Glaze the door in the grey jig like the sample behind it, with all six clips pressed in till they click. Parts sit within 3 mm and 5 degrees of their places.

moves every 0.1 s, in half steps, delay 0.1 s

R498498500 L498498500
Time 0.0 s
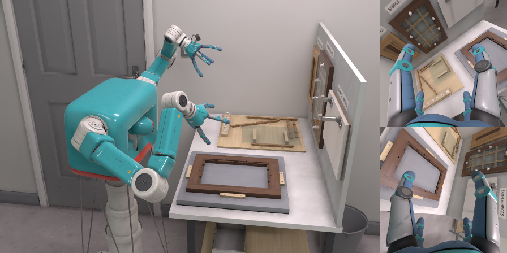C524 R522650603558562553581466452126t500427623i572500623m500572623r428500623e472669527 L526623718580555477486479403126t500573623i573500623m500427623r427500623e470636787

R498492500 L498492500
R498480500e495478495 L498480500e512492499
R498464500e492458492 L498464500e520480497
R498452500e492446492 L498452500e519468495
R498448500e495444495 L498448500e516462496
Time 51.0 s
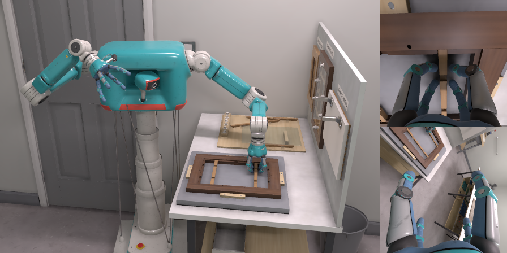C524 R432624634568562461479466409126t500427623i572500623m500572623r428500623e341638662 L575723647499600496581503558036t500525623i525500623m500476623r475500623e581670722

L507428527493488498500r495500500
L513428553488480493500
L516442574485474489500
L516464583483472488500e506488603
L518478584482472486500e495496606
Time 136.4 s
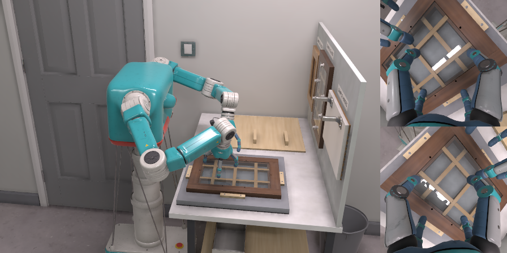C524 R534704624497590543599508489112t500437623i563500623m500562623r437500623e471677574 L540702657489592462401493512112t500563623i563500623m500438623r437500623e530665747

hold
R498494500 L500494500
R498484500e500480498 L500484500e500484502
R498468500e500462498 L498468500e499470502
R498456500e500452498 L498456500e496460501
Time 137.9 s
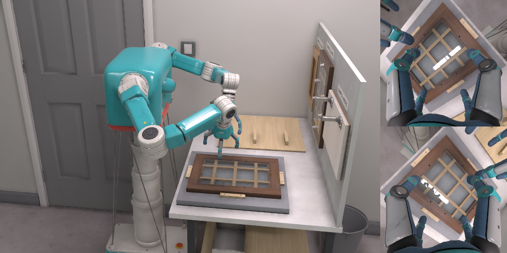C524 R534681624498590543599508489112t500437623i563500623m500562623r437500623e471653573 L540680657489592462401493512112t500563623i563500623m500437623r437500623e529643747

R498462500e498462500 L498464500e498464500
R498460500e500458500 L498462500e498462500
R498460500e500458500 L498458500e498462500
R498464499e498460500 L500464500e498464500
R498476499e498468500 L500476500e498472500
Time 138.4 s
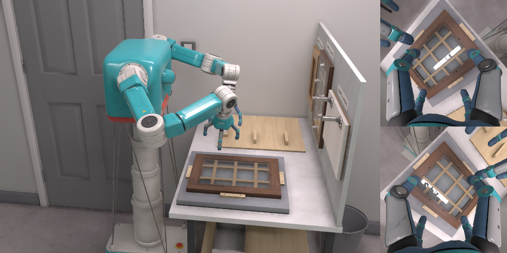C524 R534671624498590543599508489112t500437623i563500623m500562623r437500623e471640573 L540669657489592462401493512112t500563623i563500623m500437623r437500623e529631747

R498488500e498482500 Le499488502
hold
hold
hold
hold
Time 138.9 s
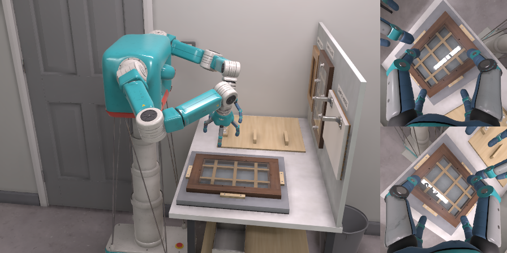C524 R534669624497590543599508489112t500437623i563500623m500562623r437500623e470638573 L541668657489592462401493512112t500563623i563500623m500437623r437500623e528629747

B499500499
B495500492
B487500479
R494496499 L491494498 B478501463
R489494498 B470500450
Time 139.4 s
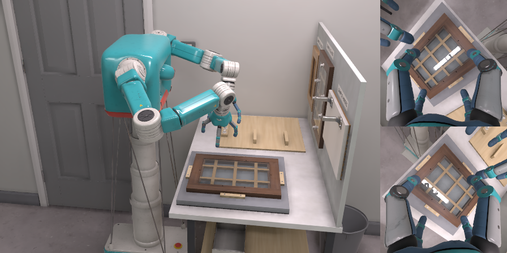C524 R527669622499590543599508485112t500437623i563500623m500562623r437500623e457638573 L535668654487592462401493515112t500563623i563500623m500437623r437500623e524629744

R491496498 B463499440
L500498500 B458498427
B455498416
B454498407
R498496500 L498496500 B454497402
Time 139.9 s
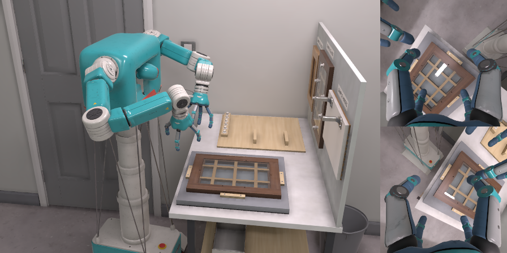C524 R486669614507590542594508467112t500437623i563500623m500562623r437500623e407638580 L500667644481592466406493534112t500563623i563500623m500437623r437500623e507629733

R498496500 B456495404
R500498500 B460494408
B466493416
B473492425
B483490439
